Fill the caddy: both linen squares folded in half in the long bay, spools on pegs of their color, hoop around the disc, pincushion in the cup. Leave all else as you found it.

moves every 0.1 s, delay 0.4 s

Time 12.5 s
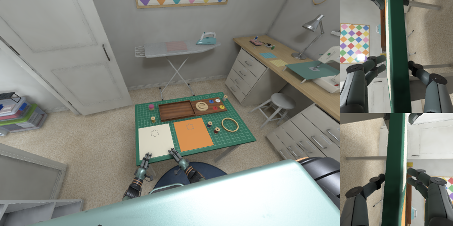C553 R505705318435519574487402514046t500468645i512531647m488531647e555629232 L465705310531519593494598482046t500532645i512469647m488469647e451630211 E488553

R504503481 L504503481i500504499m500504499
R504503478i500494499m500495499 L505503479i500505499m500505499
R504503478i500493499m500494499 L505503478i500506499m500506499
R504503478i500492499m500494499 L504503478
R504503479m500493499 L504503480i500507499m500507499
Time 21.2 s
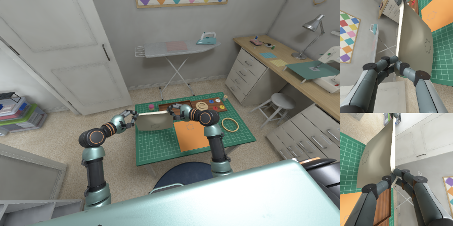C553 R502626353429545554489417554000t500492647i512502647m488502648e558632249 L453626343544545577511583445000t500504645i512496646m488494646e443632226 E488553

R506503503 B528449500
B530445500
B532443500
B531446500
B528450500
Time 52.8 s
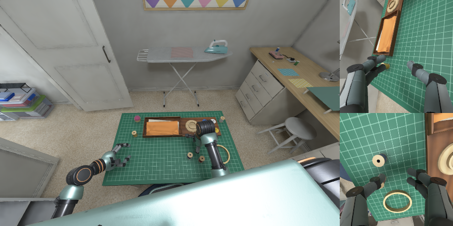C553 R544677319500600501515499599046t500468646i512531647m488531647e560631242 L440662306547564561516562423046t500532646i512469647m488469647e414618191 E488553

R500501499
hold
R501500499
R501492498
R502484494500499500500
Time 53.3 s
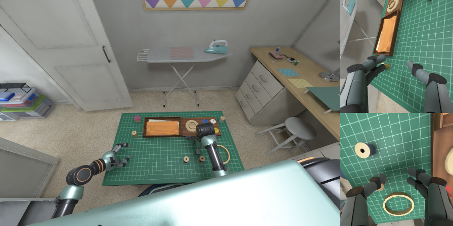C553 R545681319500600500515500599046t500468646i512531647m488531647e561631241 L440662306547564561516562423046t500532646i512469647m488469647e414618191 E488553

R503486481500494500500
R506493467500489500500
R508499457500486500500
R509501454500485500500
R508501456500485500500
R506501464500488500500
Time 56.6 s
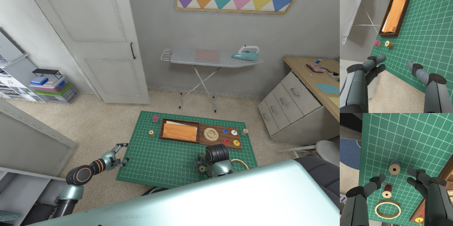C553 R551676288501600500480501598046t500468646i512531647m488531647e567621209 L441662305548564560516561423046t500532646i512469647m488469647e416618190 E488553

hold
hold
hold
hold
hold
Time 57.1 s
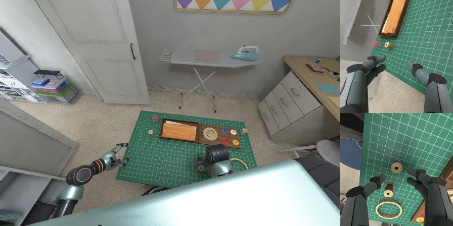C553 R550676289500600500480500598046t500468646i512531647m488531647e565621211 L440662306547564561516562423046t500532646i512469647m488469647e414618192 E488553

R500511500
R500521500
R501529499
R501531500
R501528500
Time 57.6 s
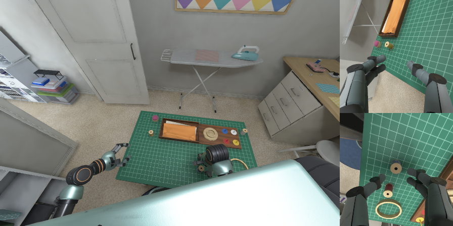C553 R550676289500600500480500598046t500468646i512531647m488531647e565621211 L440662306547564561516562423046t500532646i512469647m488469647e414618192 E488553

R500522500
R500514499
hold
hold
hold
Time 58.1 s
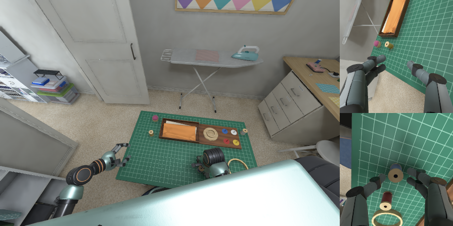C553 R550689289500600500480500598046t500468646i512531647m488531647e565622212 L440662306547564561516562423046t500532646i512469647m488469647e414618192 E488553

Rt500505500i500496500m500495500
Ri500495500
Rt500506500m500494500
Rt500506500i500495500m500495500
Rt500506500i500495500m500495500
Rt500506500i500495500m500495500
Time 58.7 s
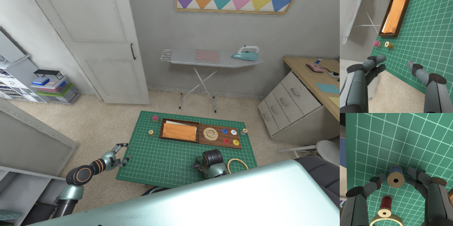C553 R550692289500600500480500598045t500468646i512531647m488530647e565622212 L440662306547564561516562423046t500532646i512469647m488469647e414618192 E488553

Rt500506500i500495500m500495500
Rt500501500i500501500m500494500
Rt500505498i500497499m500496499
Rt500510496i500493498m500493497
R501500500t500513495i500491497m500492496
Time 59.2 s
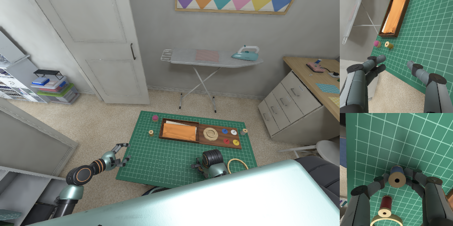C553 R550692289500600500480500598029t500477646i512524647m488522647e565622212 L440662306547564561516562423046t500532646i512469647m488469647e414618192 E488553

R501491500t500510496i500493498m500493497
R501479501t500510497
R504466505i500493498m500492498
R509461510
R519468521t500511497i500492498m500491498
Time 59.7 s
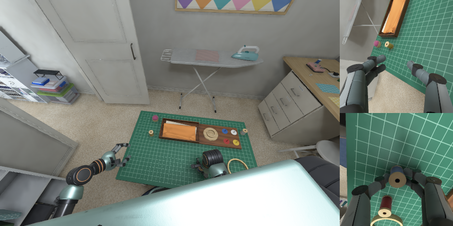C553 R550692289500600500480500598026t500479645i512522646m488521647e565622212 L440662306547564561516562423046t500532646i512469647m488469647e414618192 E488553

R528483532t500512496i500491498m500490497
R535493539t500513496
R535499540t500513495i500490497
R534501539m500489497
R534501540
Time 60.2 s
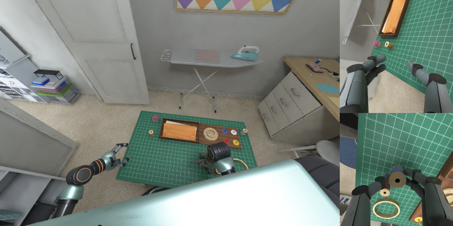C553 R554676293500600501480500598025t500479645i512522646m488521646e576622217 L441662306548564561516562423046t500532646i512469647m488469647e414618192 E488553

R534501539
R535501540
R535501540
R535501540
R534501539
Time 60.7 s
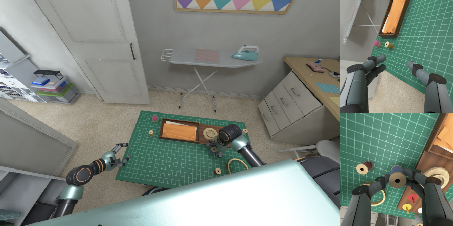C553 R571674313500600500480500598025t500480645i512522646m488521647e604616241 L440662306547564561516562423046t500532646i512469647m488469647e414618191 E488553

R534500539
R535500539
R534501538
R531502536
R526505531
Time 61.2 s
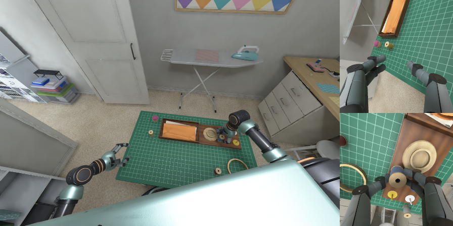C553 R590674334500600500480500598025t500480645i512522646m488521647e611610258 L440662306547564561516562423046t500532646i512469647m488469647e414618191 E488553

R517509519
R509512509
R503511502
R500508500
hold
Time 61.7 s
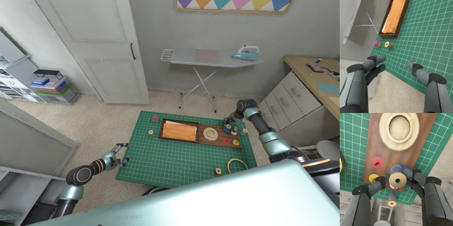C553 R606675353500600500480500598025t500480645i512522646m488521647e607609274 L440662306547564561516562423046t500532646i512469647m488469647e414618191 E488553

hold
hold
hold
hold
R499500498
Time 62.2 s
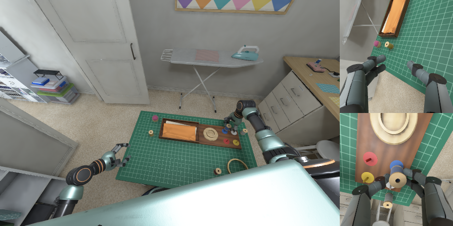C553 R609679356500600500480500598025t500480645i512522646m488521647e604611277 L440662306547564561516562423046t500532646i512469647m488469647e414618191 E488553

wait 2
R500500499
hold
R500501499
R501506499
R501511498
R501515498
R500516499
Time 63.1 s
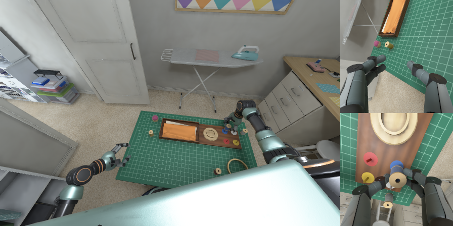C553 R609679355500600500480500598025t500480645i512522646m488521647e605611276 L440662306547564561516562423046t500532646i512469647m488469647e414618191 E488553

R500516499
R500514499
R500509499
hold
hold
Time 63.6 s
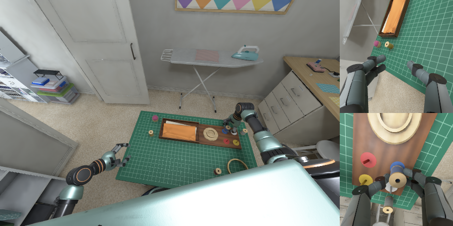C553 R609685355500600500480500598025t500480645i512522646m488521647e603612277 L440662306547564561516562423046t500532646i512469647m488469647e414618191 E488553

hold
hold
hold
Rt500506498i500495499m500494498
Rt500500499i500499500m500499500
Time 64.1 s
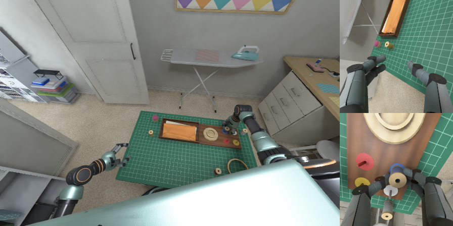C553 R609688355500600500480500598025t500480645i512522646m488521647e601613278 L440662306547564561516562423046t500532646i512469647m488469647e414618191 E488553

Rt500499500i500502500m500502500
Rt500498500i500503500m500503500
Rt500497500i500504500m500504500
Rt500491500i500508500m500508500
Rt500491500
Ri500504500
hold
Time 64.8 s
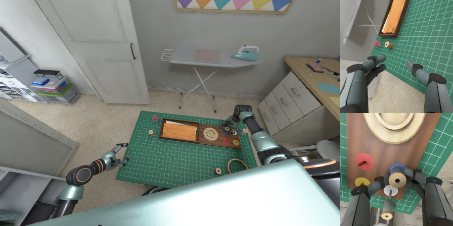C553 R609688355500600500480500598029t500478645i512524647m488523647e601613278 L440662306547564561516562423046t500532646i512469647m488469647e414618191 E488553

hold
R500494500
R501482500
R511475499
R528478497500500499500
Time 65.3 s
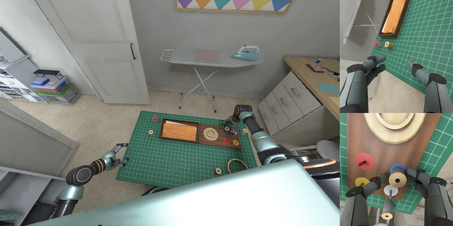C553 R609688355500600500480500598046t500468645i512531647m488530647e601613278 L440662306547564560516562423046t500532646i512469647m488469647e414618191 E488553

R544485497500500498500
R554493497501500497500
R553499498501500497500
R549501497501500497500
R539502498501500497500
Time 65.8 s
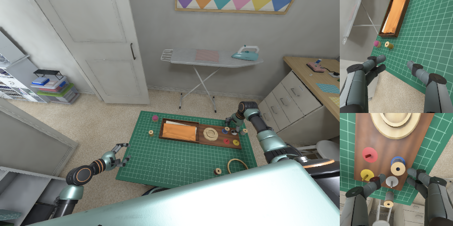C553 R614680355501600500480500598046t500468645i512531647m488531647e607609276 L440662306547564561516562423046t500532646i512469647m488469647e414618191 E488553

R526505498
R513508499
R505507499
R500505500
hold
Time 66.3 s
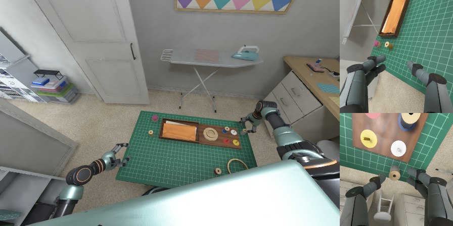C553 R640679353506600501480500598046t500468645i512531647m488531647e613601279 L440662306547564560516562423046t500532646i512469647m488469647e414618191 E488553

R500501499
hold
hold
hold
R500511500
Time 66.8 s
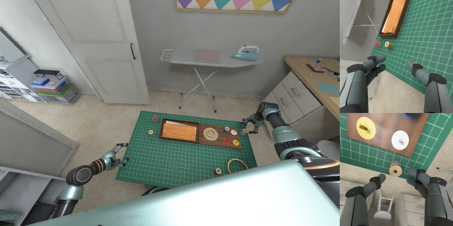C553 R643681353506600502480500598046t500468645i512531647m488531647e612601281 L440662306547564561516562423046t500532646i512469647m488469647e414618191 E488553

R500522500
R500527500
R500524500
R500515500
hold
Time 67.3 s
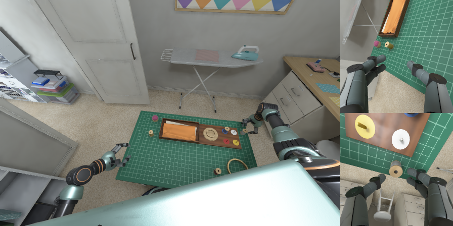C553 R644684353506600502480500598046t500468645i512531647m488531647e611602282 L440662306547564561516562423046t500532646i512469647m488469647e414618191 E488553

hold
hold
Rt500504500i500496500m500495500
Rt500505500i500495500m500494500
Ri500495500
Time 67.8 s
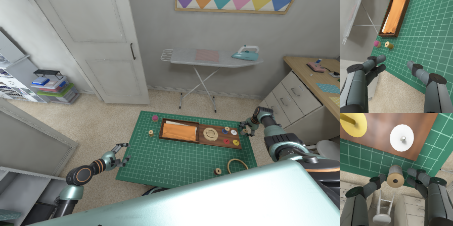C553 R644692353506600502480500598046t500468645i512531647m488531647e605603288 L440662306547564561516562423046t500532646i512469647m488469647e414618191 E488553

Rt500505500i500495500m500494500
Rt500505500i500495500m500494500
Rt500505500i500495500m500494500
Rt500505500i500495500m500494500
Rt500501500i500495500m500494500
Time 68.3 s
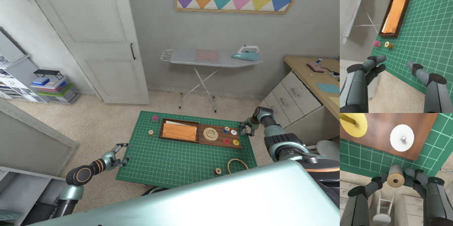C553 R644692353507600502480500598037t500472645i512527647m488525647e606603288 L440662306547564560516561423046t500532646i512469647m488469647e414618191 E488553

Rt500503499i500498499m500497499
Rt500508497i500495498m500495497
Rt500514495i500492497m500492496
Rt500514495i500491497m500491496
R500499500
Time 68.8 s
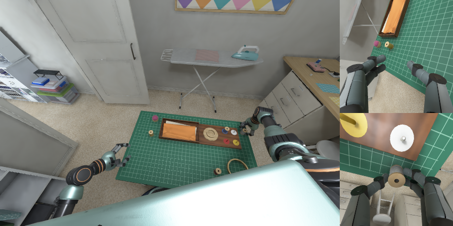C553 R644692353507600502480500598027t500476646i512521647m488519647e606603288 L440662306547564561516562423046t500532646i512469647m488469647e414618191 E488553

R500491500
R500480500
R497468499i500491497
R492461498
R478467498
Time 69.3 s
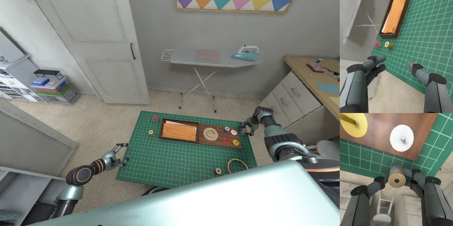C553 R644691353506600502480500598025t500478645i512521646m488519646e606603288 L440662306547564561516562423046t500532646i512469647m488469647e414618191 E488553

R465479498
R461493498
R465502498
R478510499
R489512500
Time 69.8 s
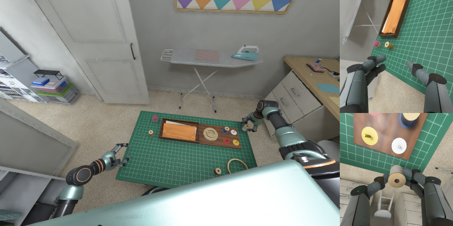C553 R638676353507600502480500598025t500478645i512521646m488519646e614601278 L440662306547564561516562423046t500532646i512469647m488469647e413618191 E488553

R497511499
R499507499
hold
R500501500
hold
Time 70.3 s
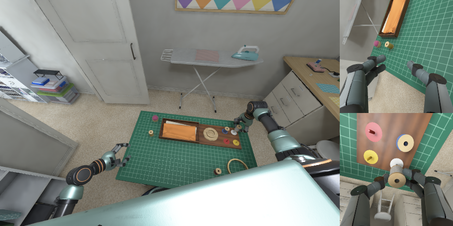C553 R625678353507600502480500598025t500478645i512521646m488519646e612605274 L440662306547564561516562423046t500532646i512469647m488469647e414618191 E488553

hold
R501506500
R503511500
R502515500
R500516500
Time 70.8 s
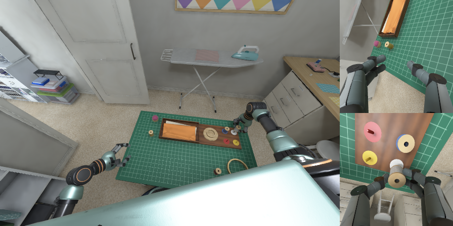C553 R626679353506600502480500598025t500478645i512521646m488519646e611606275 L440662306547564561516562423046t500532646i512469647m488469647e414618191 E488553

R500517499
R500514499
R500510499
hold
hold
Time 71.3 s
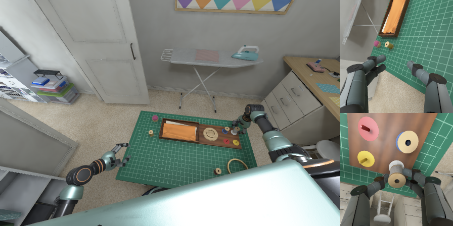C553 R626685353506600501480500598025t500478645i512521646m488519646e608607277 L440662306547564560516562423046t500532646i512469647m488469647e414618191 E488553

hold
Rt500506498i500495499m500496499
Rt500499500i500499500m500499500
Rt500498500i500502500m500502500
Rt500497500i500503500m500503500
Rt500497500i500504500m500504500
Rt500493500i500508500m500509500
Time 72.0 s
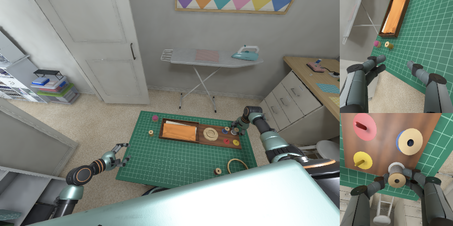C553 R626689353506600502480500598026t500478645i512521646m488519646e606609278 L440662306547564561516562423046t500532646i512469647m488469647e414618191 E488553

Rm500509500
Ri500505500
hold
hold
R500494500
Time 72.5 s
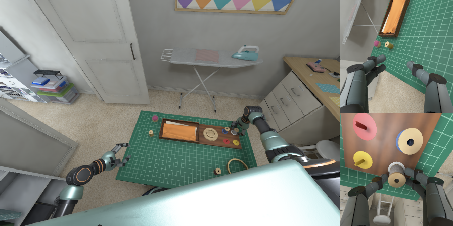C553 R626689353507600502480500598038t500471645i512527646m488525646e606609278 L440662306547564561516562423046t500532646i512469647m488469647e414618191 E488553

R499484499
R495477492
R486476479
R478483468
R471492460499500501500
R468499457499500502500
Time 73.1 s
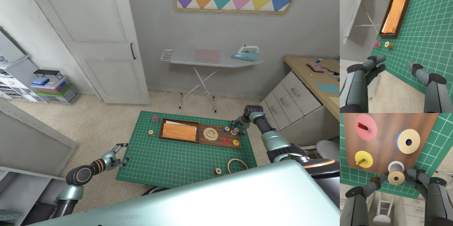C553 R626685353507600502480500598045t500468645i512531646m488530646e608608276 L440662306547564560516561423046t500532646i512469647m488469647e414618191 E488553

R467501457
R468501457500500502500
R468501457500500503500
R468501457
R468501456499500502500
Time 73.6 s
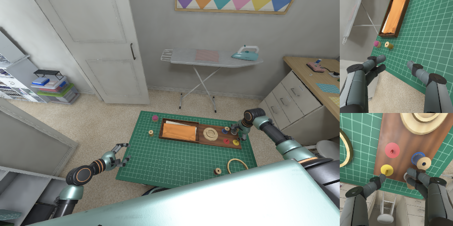C553 R615678338506600501480500598045t500468645i512531646m488530646e620601260 L440662306547564561516562423046t500532646i512469647m488469647e414618191 E488553

R468501456
R468501457499500502500
R468501458
R467501457
R470501460499500501500
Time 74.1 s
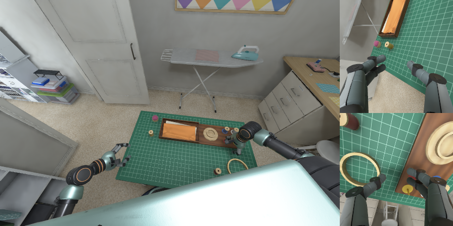C553 R598678315503600501479499598045t500468645i512531646m488530646e628590248 L440662306547564561516562423046t500532646i512469647m488469647e414618191 E488553

R473502464
R479504473500500501500
R486507483500500501500
R493509491
R497509497
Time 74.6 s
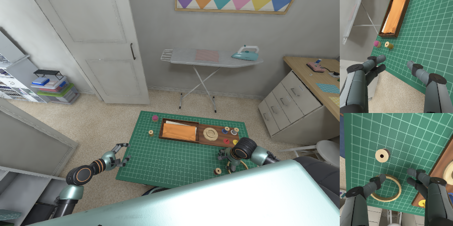C553 R581678293501600501480500598045t500468645i512531646m488530646e626591235 L440662306547564561516562423046t500532646i512469647m488469647e414618191 E488553

R499506500
hold
R500502500
hold
hold
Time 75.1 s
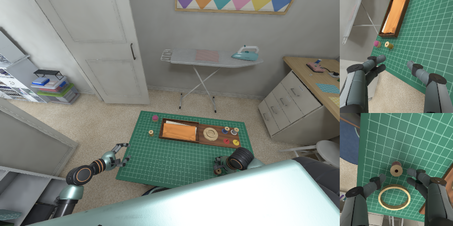C553 R575680285500600500480500598045t500468645i512531646m488530646e617598223 L440662306547564561516562423046t500532646i512469647m488469647e414618192 E488553

hold
hold
R499502501
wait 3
R500512500
R500523500
